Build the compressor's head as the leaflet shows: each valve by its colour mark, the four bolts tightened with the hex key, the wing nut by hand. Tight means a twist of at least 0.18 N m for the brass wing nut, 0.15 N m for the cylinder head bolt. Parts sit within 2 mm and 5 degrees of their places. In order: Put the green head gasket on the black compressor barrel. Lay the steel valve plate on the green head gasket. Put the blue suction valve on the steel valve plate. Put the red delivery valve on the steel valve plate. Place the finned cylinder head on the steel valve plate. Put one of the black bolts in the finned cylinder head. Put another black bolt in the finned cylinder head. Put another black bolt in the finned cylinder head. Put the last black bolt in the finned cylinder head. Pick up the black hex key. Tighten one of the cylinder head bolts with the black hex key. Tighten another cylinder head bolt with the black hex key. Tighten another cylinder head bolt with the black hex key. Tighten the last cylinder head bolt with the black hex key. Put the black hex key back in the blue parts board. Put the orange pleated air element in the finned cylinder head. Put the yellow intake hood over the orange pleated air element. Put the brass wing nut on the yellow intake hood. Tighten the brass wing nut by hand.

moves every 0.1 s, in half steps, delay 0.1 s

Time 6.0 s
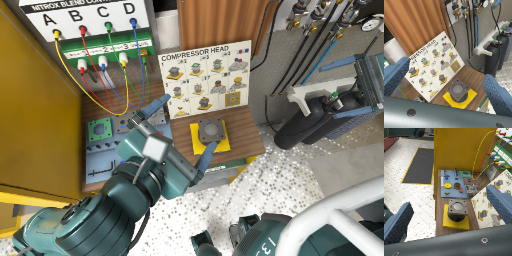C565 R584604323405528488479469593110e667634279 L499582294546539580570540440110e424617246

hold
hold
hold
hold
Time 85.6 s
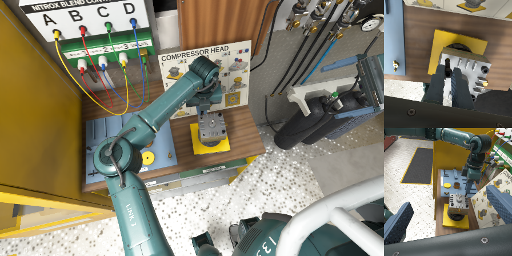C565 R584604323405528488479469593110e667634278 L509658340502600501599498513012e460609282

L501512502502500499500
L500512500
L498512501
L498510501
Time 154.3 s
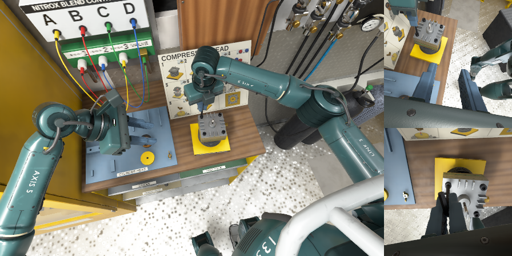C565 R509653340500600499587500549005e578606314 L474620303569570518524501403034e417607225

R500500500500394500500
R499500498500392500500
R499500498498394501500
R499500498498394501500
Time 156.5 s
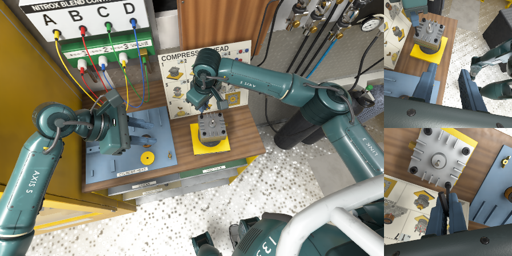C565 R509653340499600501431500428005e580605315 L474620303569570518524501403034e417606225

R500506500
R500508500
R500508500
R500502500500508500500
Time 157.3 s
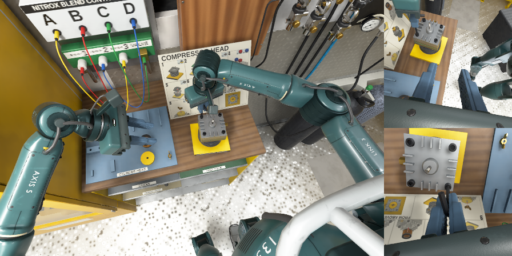C565 R509654340500600501407500464005e580605315 L474620303569570518524501403034e417606225

R498500501502608499500
R500500500502606499500
R500500500500606500500
R500500500500608500500
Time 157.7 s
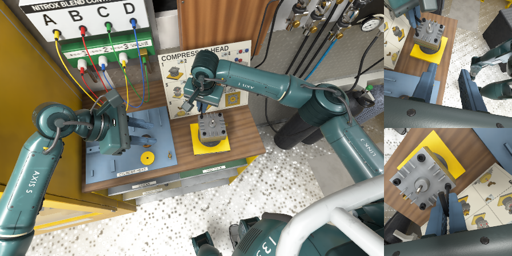C565 R509655340501600501410500544005e579605315 L474620303569570518524501403034e417606225

R498500501500606500500e496510500
R498500501500606500500
R500500500500606500500
R500500500500606500500
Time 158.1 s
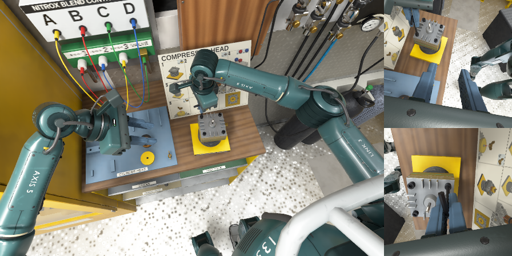C565 R509655340501600500470500596005e578607314 L474620303569570518524501403034e417607225

R500500500500606500500
R500500500499606498500
R500500500499608498500
R500500500500606500500
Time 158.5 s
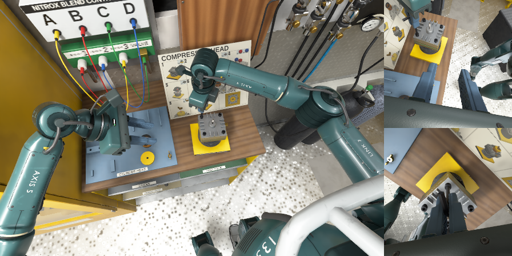C565 R509655340501600499550500587005e578607314 L474620303569570518524501403034e417607225

R500500500500606500500
R500500500500606500500
R500500500500606500500
R500500500500606500500
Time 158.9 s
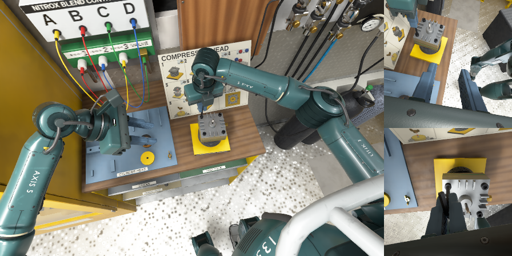C565 R509655341500600499597500524005e578608314 L474620303569570518524501403034e417607225

R500500500500458500500
hold
hold
hold
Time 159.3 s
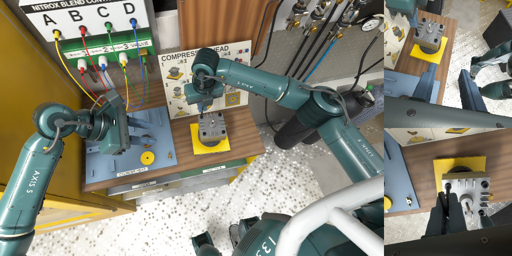C565 R509655340500600499595500532005e579607314 L474620303569570518524501403034e417607225

hold
hold
R500500500500538500500
R500500500500576500500
R500500500500588500500
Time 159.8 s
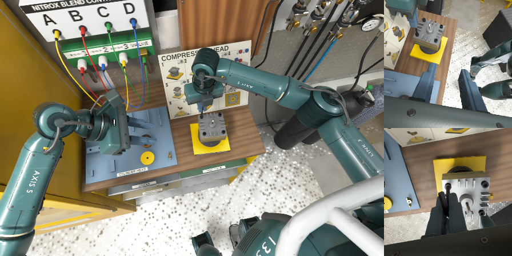C565 R509655340500600499598500521005e579608314 L474620303569570518524501403034e417607225

R500500500500590500500
R500500500500590500500
R500500500500588500500
R500500500500590500500
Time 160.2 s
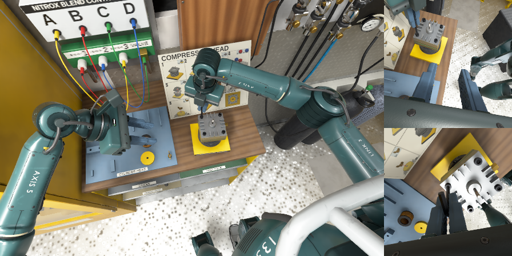C565 R509655340499600499589500454005e579608315 L474620303569570518524501403034e417607225

R500500500500590500500
R500500500500590500500
R500500500500582500500
R500500500500550500500
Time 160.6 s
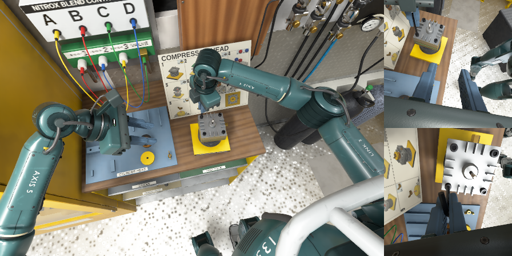C565 R509655340499600499540500408005e580609315 L474620303569570518524501403034e417607225

R500500500500518500500
hold
hold
R500494500
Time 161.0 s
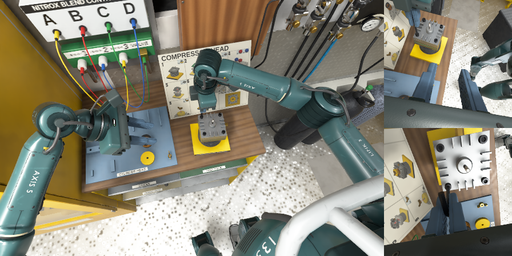C565 R509655340499600500518500402005e580609315 L474620303569570518524501403034e417607225

R500488500500492500500
R500488500500454500500
R500496500500414500500
R501500502500398500500
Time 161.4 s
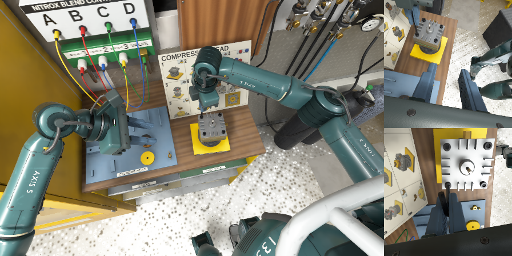C565 R509653340499600499541500409005e580608315 L474620303569570518524501403034e417607225

R499500503501394502500
R498500501501394502500
R500500500500394500500
R498500501500394500500
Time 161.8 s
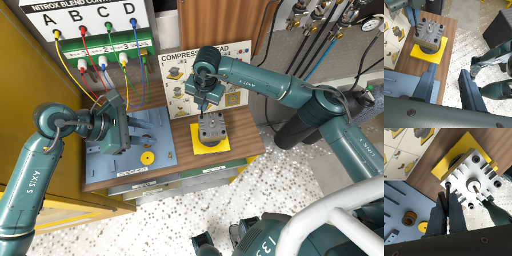C565 R509653341499600499594500467005e579607315 L474620303569570518524501403034e417607225

R497500499500394500500
R499500498500394500500
R500500500501392502500
R500500500501394502500
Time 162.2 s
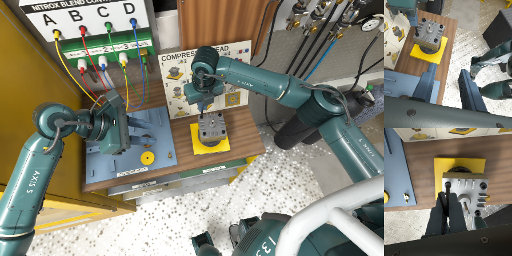C565 R509653340501600499589500546005e578606314 L474620303569570518524501403034e417607225

R499500498500394500500
R499500498498394501500
R499500498498394501500
R500500500500394500500
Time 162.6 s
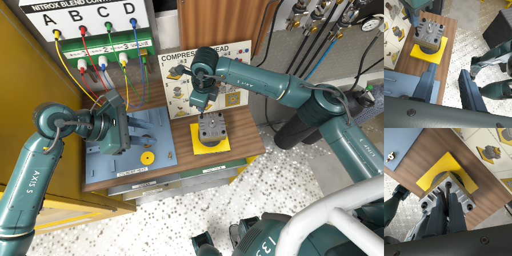C565 R509653340501600499527501596005e578605314 L474620303569570518524501403034e417607225

R500500500500394500500
R500500500500394500500e503508501
R500500500500392500500
R501502497500394500500
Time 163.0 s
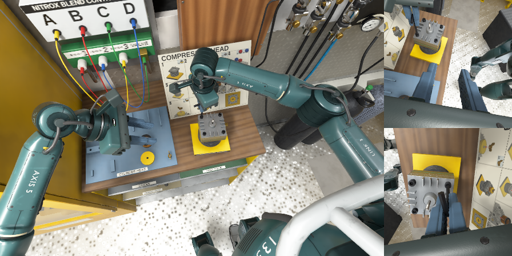C565 R509653340501600500449500586005e578605314 L474620303569570518524501403034e417606225

R501500497500394500500
R500498500498394501500
R501500502498394501500
R503500501500394500500
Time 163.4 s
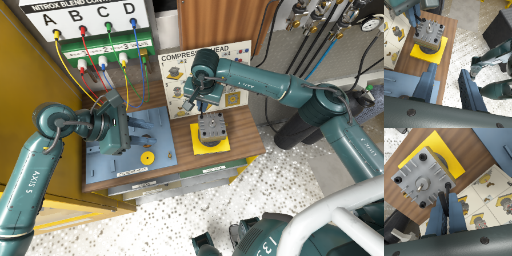C565 R509653340501600501402500522005e579605315 L474621303569570518524501403034e417606225

R502500499500394500500
R502500499500394500500
R501500502500400500500
R500500500500438500500
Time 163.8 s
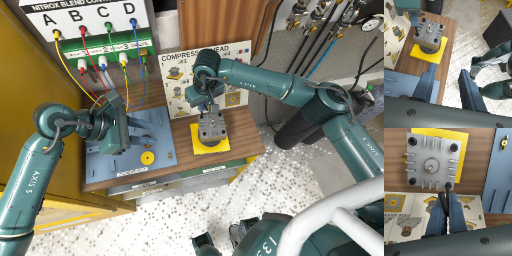C565 R509653340500600502417501445005e580605315 L474620303569570518524501403034e417606225

hold
R500500500500498500500
hold
hold
hold
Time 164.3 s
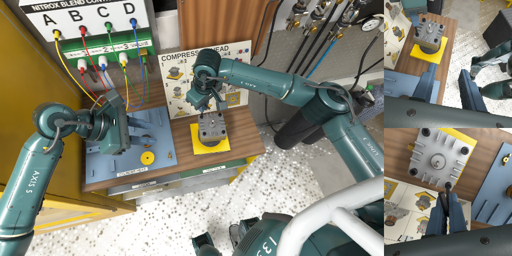C565 R509653340499600501428500431005e581605315 L474620303569570518524501403034e417606225

R500502500
R500506500
R500508500
R500508500
R500502500500506500500
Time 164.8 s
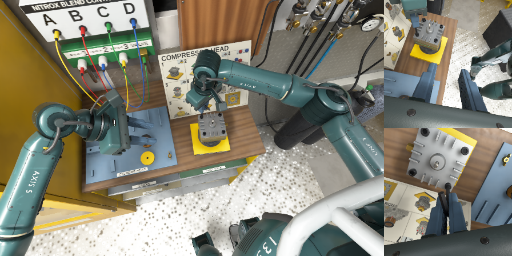C565 R509655340499600501428500431005e581605315 L474620303569570518524501403034e417606225

R500500500500544500500
R500500500500586500500
R500500500500602500500
R498500501500604500500
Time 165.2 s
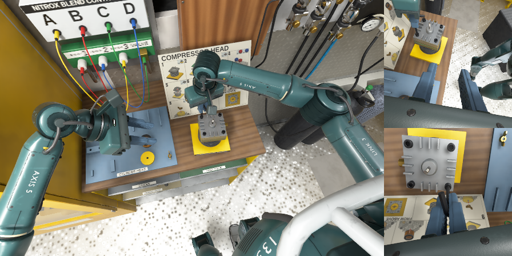C565 R509655340500600501405500468005e580605315 L474620303569570518524501403034e417606225

R498500501500606500500
R498500501500606500500
R500500500500606500500
R500500500500606500500
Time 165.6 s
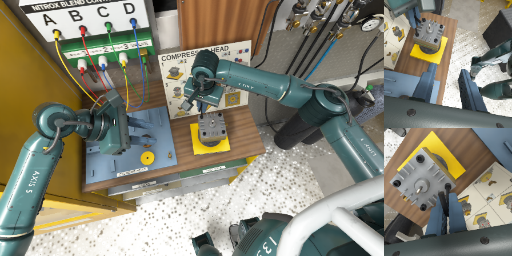C565 R509655340501600501411500546005e579605315 L474620303569570518524501403034e417606225

R498500501500604500500
R498500501499606498500e493508498
R498500501502606499500
R500500500502604499500
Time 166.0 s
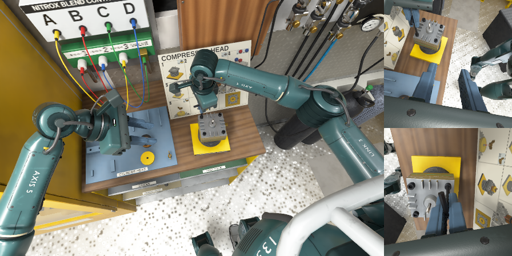C565 R509655340502600500472501596005e578606314 L474621303569570518524501403034e417606225

R500500500498472501500 L500500500
hold
hold
hold
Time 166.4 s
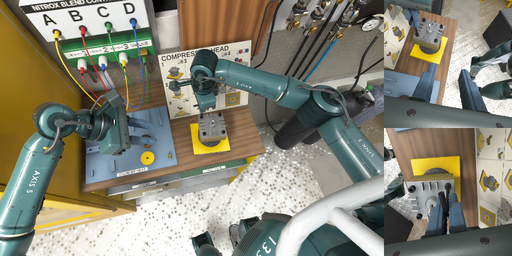C565 R509655340502600500470501595005e578606314 L474621303569570518524501403034e417607225

hold
hold
R500500500500546500500
R500500500500590500500
R500500500500604500500
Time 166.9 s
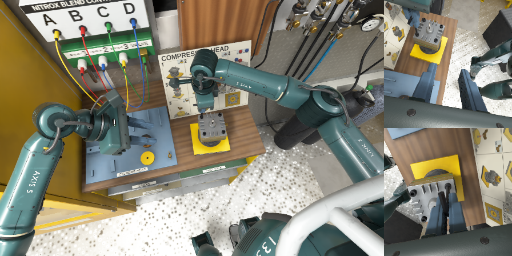C565 R509655340501600499494501600005e578606314 L474621303569570518524501403034e417607225

R498500501500606500500
R498500501500608500500
R500500500500608500500
R501500502500606500500
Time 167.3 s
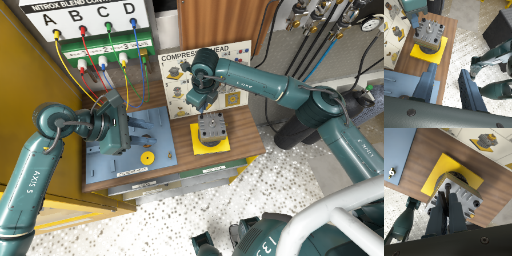C565 R509655340501600498568501573005e578607314 L474621303569570518524501403034e417607225

R501500502500606500500
R501500502502608499500
R501500502502606499500
R501500502500606500500
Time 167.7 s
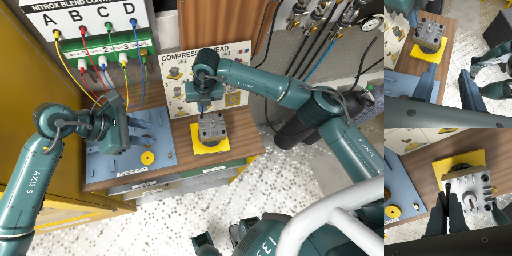C565 R509655341500600499600500501005e579607315 L474621303569570518524501403034e417607225

R501500502500606500500e504510500
R501500502502606499500
R501500502502606499500
R501500502502606499500
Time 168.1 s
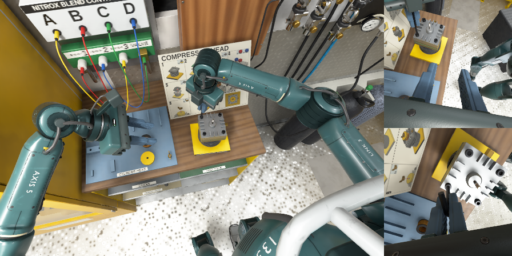C565 R509655340499600499570500428005e579609315 L474621303569570518524501403034e417606225

R501500502502600499500
R501500502503562501500
hold
R501500502500504500500
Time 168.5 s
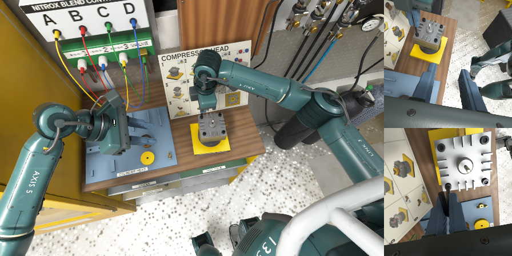C565 R509655340498600500519501402005e580610315 L474621303569570518524501403034e417606225

R499500503500500500500
hold
hold
R501494502
R501488502502492499500
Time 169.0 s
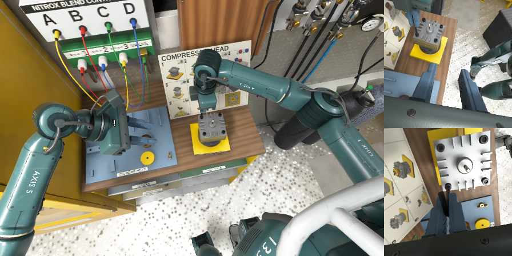C565 R509655340499600500518500402005e580610315 L474621303569570518524501403034e417606225

R499488503502454499500
R499496503501414502500
R500500500500398500500
R500500500500394500500
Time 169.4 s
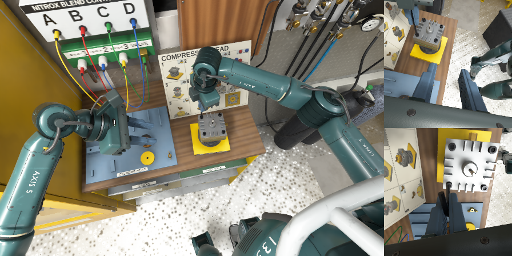C565 R509653341498600500550501414005e580608315 L474621303569570518524501403034e417606225

R497500499500394500500
R498502501500394500500
R500500500498394501500
R499500498498394501500
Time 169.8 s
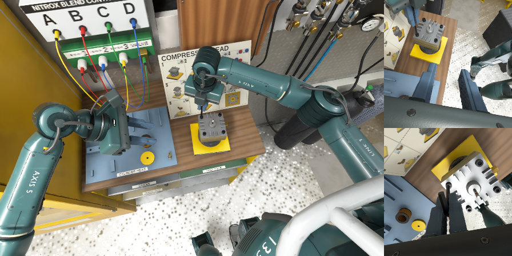C565 R509653341499600499597500477005e579607315 L474621303569570518524501403034e417606225

R497500499501394502500
R498500501501392502500
R500500500500392500500
R499500498500394500500
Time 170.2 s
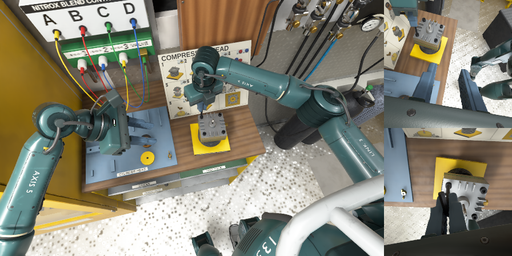C565 R509654341500600498583501556005e578606314 L474621303569570518524501403034e417606225

R499500498500394500500
R499500498500394500500
R499500498498394501500
R499500498498394501500
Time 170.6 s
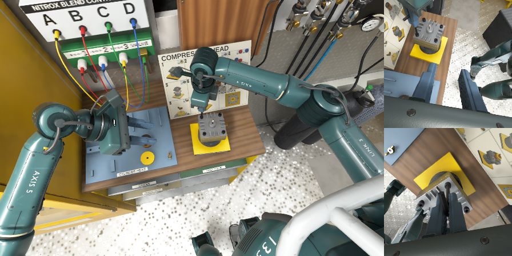C565 R509654340502600500517500599005e578605314 L474621303569570518524501403034e417606225

R502500499500394500500
R502500499500394500500
R502500499500392500500
R500500500500394500500e503506501
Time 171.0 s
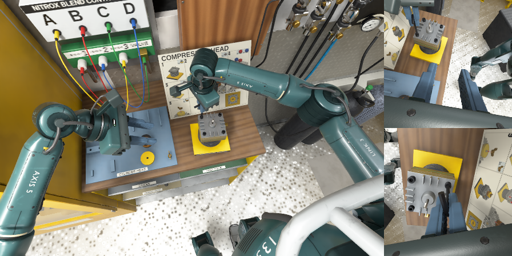C565 R509654340502600500440501580005e578605314 L474621303569570518524501403034e417606225

R501500502498394501500
R502500499498394501500
R503500501500394500500
R503500501500394500500
